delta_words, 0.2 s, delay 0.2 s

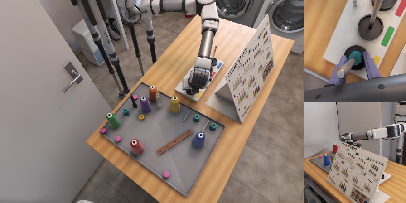R 122 765 515, 0 91 41, 100 0 0, 33. Base. Camera 820, -9 86 50, 99 11 0

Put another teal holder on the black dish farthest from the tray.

R up 16 B500500500
